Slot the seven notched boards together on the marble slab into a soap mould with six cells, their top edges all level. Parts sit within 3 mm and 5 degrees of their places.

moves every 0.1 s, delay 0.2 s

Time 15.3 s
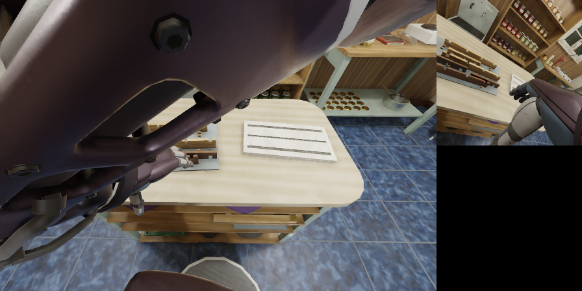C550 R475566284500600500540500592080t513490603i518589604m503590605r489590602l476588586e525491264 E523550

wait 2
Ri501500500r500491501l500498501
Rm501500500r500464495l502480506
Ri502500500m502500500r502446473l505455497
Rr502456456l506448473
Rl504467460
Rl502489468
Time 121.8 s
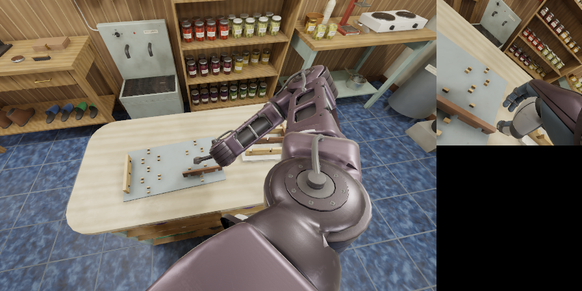C555 R497642336500600500490500599023t512521605i520557606m505557605r492534555l482532549e555563333 E456555

R472514490
R483515494500499500500
R493512497
R498507498
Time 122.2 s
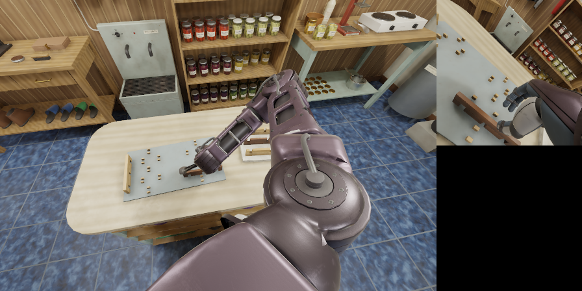C555 R484648332500600500479500598023t512521605i520557606m505557605r492534555l482532549e539569336 E456555

hold
hold
hold
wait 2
R501500499
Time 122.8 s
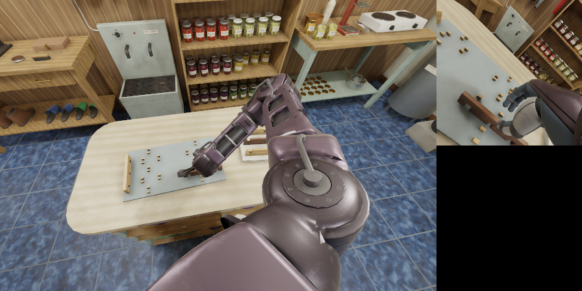C555 R483650331500600500479500598023t512521605i520557606m505557605r492534555l482532549e538570336 E456555

hold
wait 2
R500506499
R500513498
R500516498
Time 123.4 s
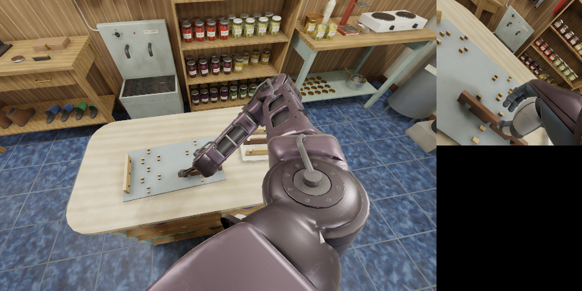C555 R484650331500600500479500598023t512521605i520557606m505557605r492534555l482532549e538571336 E456555

R500514499
R500511499
R500509499
hold
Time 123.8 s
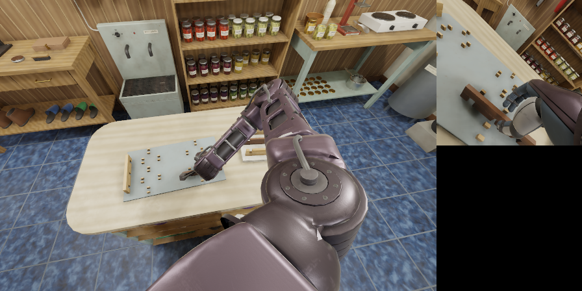C555 R484657331500600500479500598023t512521605i520557606m505557605r492534555l482532549e537574335 E456555

R499502499
hold
hold
hold
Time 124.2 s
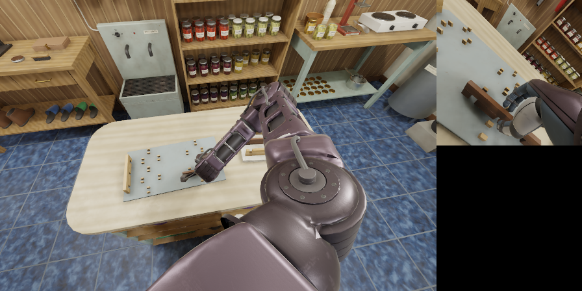C555 R484659331500600500479500598023t512521605i520557606m505557605r492534555l482532549e536575335 E456555

Rt500506500i500494500m500495500
hold
Ri500494500m500495500
Rt500505500i500494500m500495500
Rt500505500i500494500m500495500
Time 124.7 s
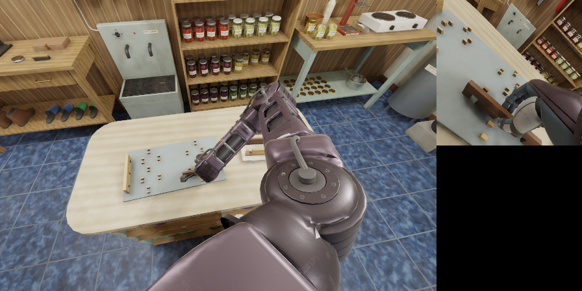C555 R484659331500600500479500598012t512527605i520551606m505552605r492534555l482532549e536575335 E456555

Rt500505500i500494500m500495500
Rt500502500m500495500
Rt500500499i500499499
Rt501509497i499495498m500497498
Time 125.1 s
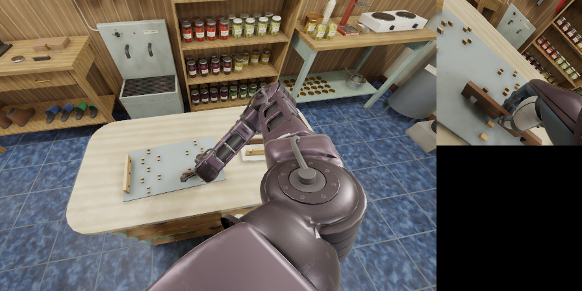C555 R484659331500600500479500598005t512529605i520547606m505548606r492534555l482532549e536575335 E456555

Rt502517494i498492497m499496497r500500498l500501499
Rt503522492i498490497m499493496l501500498
Rt502520492i498490496r500500498
Rt502519493m500492496r500500498l501500498
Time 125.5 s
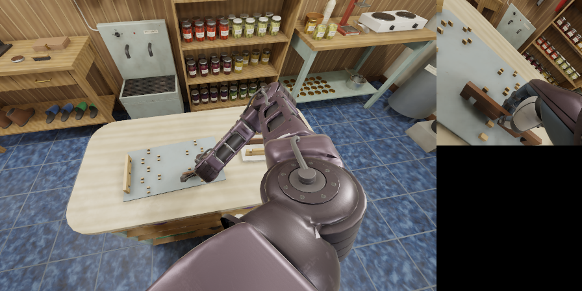C555 R484659331500600500479500598003t512531604i520546606m505547605r492534554l482533548e536575335 E456555

Rr500500498l501500498
Rm499491495r500500498
Rr500500498l500500498
hold
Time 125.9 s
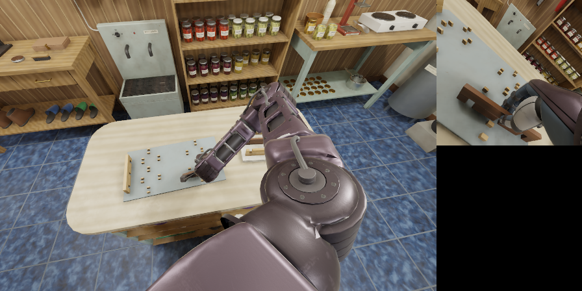C555 R484659331500600500479500598003t512531605i521545606m506547605r492534551l483533546e536575335 E456555

Rt503519492r499500498l500499500
hold
hold
Rl501500500
Rt503519493
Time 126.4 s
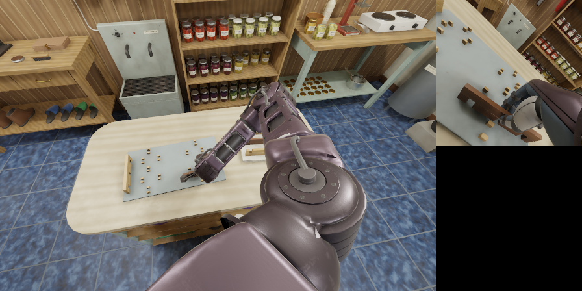C555 R484659331500600500479500598003t512531604i521545606m505547605r491534549l482532545e536575335 E456555

hold
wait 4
R500489499e502491503
R500476499
R500462500e510476505
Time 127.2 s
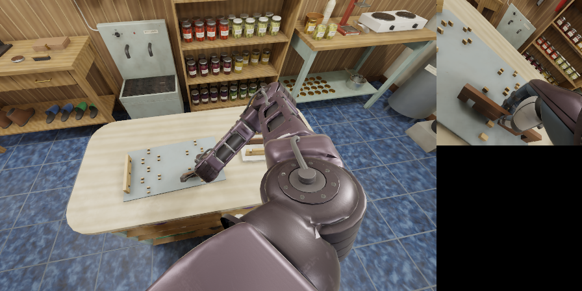C555 R484658331500600500479500598003t512531605i521545606m505547605r491534549l483532545e536575335 E456555

R503456501500499500500e508463507
R514463507500493500500
R526475513500487499500e553477489
R533487515500483500500e567489478
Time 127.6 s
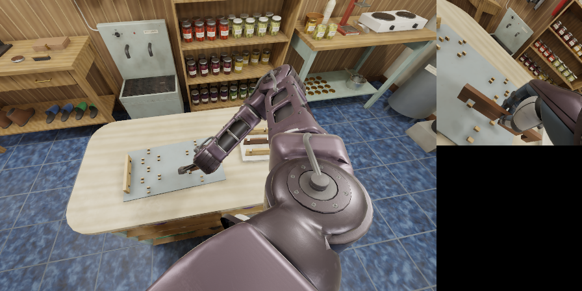C555 R486641333500600500476500597003t512531605i521545606m505547605r491534549l483532545e543561337 E456555

R534493516501482501500e566494471
R532497516501481500500
R530498515501481499500
R528499515500481500500
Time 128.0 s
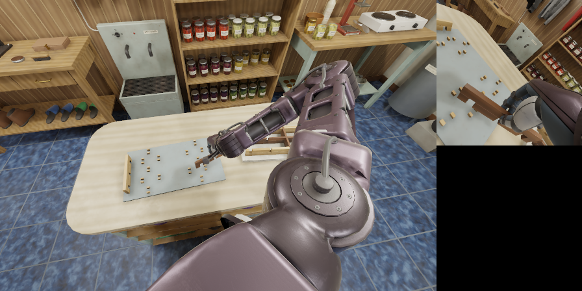C555 R499638339500600500452500588003t512531605i521545606m505547605r491534549l483532545e567558327 E456555

R528500514500481500500
R527500514500480500500
R526500513500481500500
R524500513500482500500
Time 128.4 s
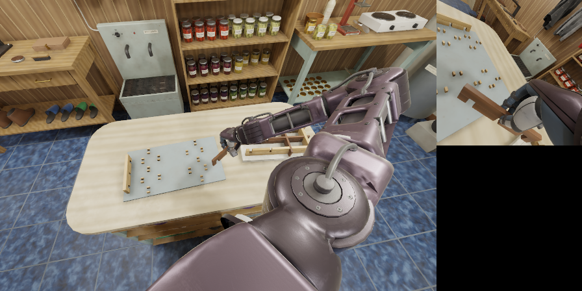C555 R512638345500600500430500571003t512531605i521545606m505547605r491534549l483532545e581554316 E456555

R523499512500483500500
R519499510501485500500
R515499508501488500500
R512500507501490500500
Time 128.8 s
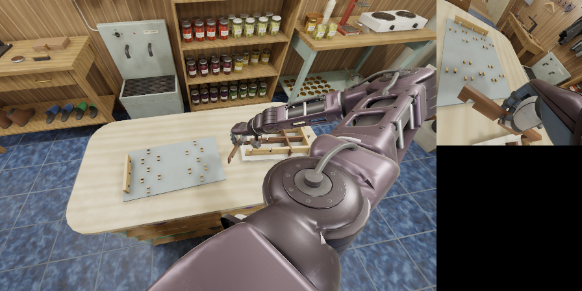C555 R522638351500600500415500553003t512531605i521545606m505547605r491534549l483532545e584551312 E456555

R511500507500491499500e498497501
R514500507500490499500
R519500509500486499500
R524500512500482500500
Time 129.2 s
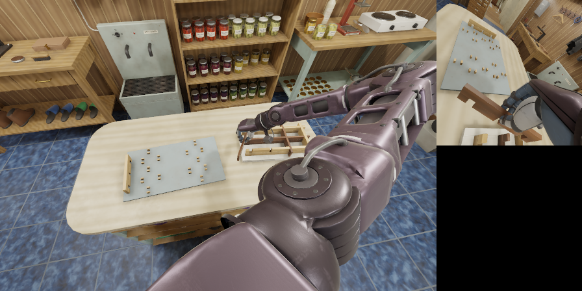C555 R528638354501600500409501540003t512531605i521545606m505547605r491534549l483532545e584549312 E456555

R526499514500481501500
R529499515500480501500
R531500516500480500500
R533501517500482499500
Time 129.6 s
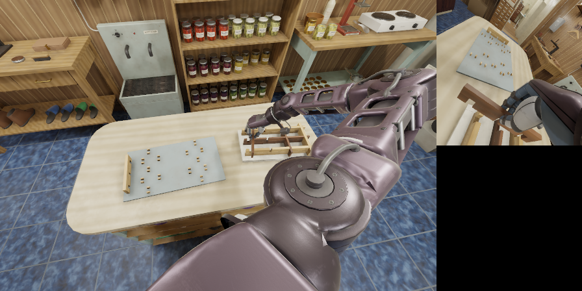C555 R539638360500600500401500515003t512531605i521545606m505547605r491534549l483532545e584552313 E456555

R534504518500486499500
R530504516501491500500
R518503511501495500500
R509504504
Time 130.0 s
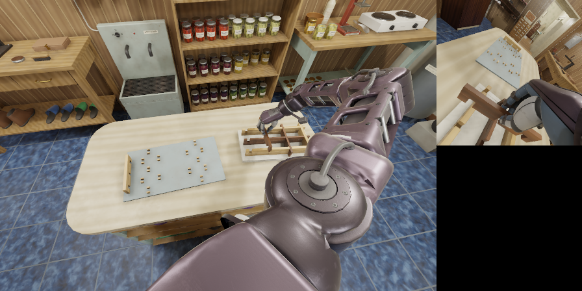C555 R553640367499600500400499495003t512531605i521545606m505547605r491534549l483532545e578555319 E456555

R504504501500500499500e495506504
R504504501e497507502
R504504501e497509501
R503504500e497508501
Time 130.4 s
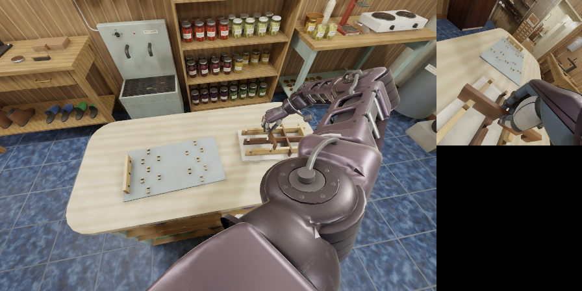C555 R556641369500600500400500493003t512531605i521545606m505547605r491534549l483532545e576557321 E456555

R502504500e498509499
R501503499e499507499
hold
hold
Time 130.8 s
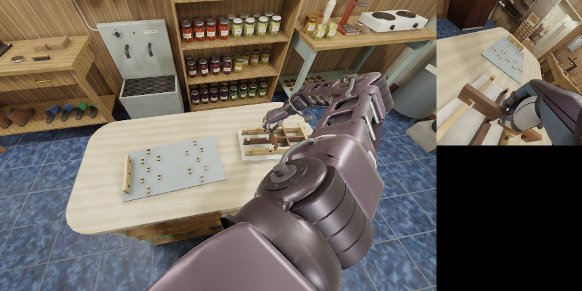C555 R557643369500600500400500493003t512531605i521545606m505547605r491534549l483532545e575559321 E456555

hold
hold
hold
R498499499
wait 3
